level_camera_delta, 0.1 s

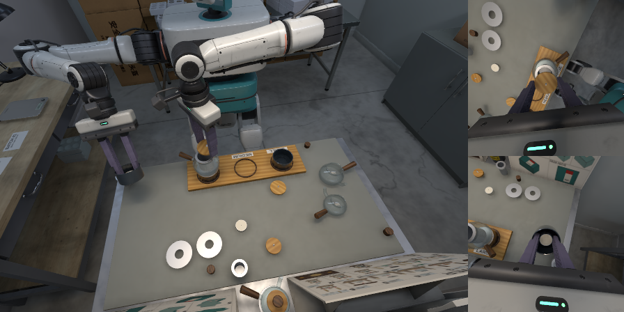R -319 499 336, 13 88 -45, -96 0 -28, 35. L -103 483 415, 0 100 0, -63 0 77, 59. Base. Camera 648, -4 79 61, 100 4 0

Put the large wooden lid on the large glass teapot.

R500499500500500500501 L496503495505500494496 B500500500
